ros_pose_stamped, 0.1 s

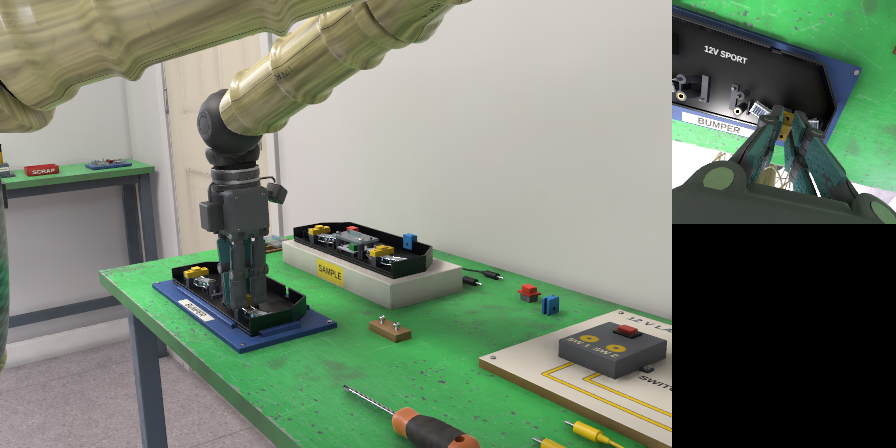R 480 -29 53, 0 0 -100, -1 -100 0, 13. Camera 107 -867 350, 52 83 -22, 84 -54 -4
pose: {position: {x: 0.4797, y: -0.0288, z: 0.0529}, orientation: {x: -1.000, y: 0.003, z: -0.002, w: 0.000}}
gripper: {position: 0.0132}

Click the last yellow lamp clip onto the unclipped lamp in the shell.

pose: {position: {x: 0.4799, y: -0.0291, z: 0.0483}, orientation: {x: -1.000, y: 0.003, z: -0.002, w: 0.000}}
gripper: {position: 0.0000}
